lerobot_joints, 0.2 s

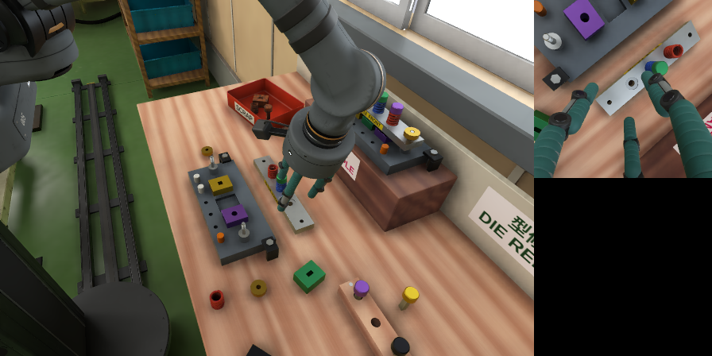R joints 3 34 60 80 0 63 -72, 564 -178 99, -3 32 -95, -10 94 32, 66. Torso joints 865. Base. Camera 336 -571 580, 28 65 -70, 92 -39 1
{"j1.pos": 2.9, "j2.pos": 33.8, "j3.pos": 60.2, "j4.pos": 79.7, "j5.pos": -0.1, "j6.pos": 63.3, "j7.pos": -71.6, "grip.pos": 52, "t1.pos": 864.6, "forward.pos": 0.0, "left.pos": 0.0, "turn_left.pos": 0.0}

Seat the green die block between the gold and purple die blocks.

{"j1.pos": 10.7, "j2.pos": 29.5, "j3.pos": 63.2, "j4.pos": 72.6, "j5.pos": -4.9, "j6.pos": 70.1, "j7.pos": -78.7, "grip.pos": 52, "t1.pos": 864.6, "forward.pos": 0.0, "left.pos": 0.1, "turn_left.pos": 0.0}
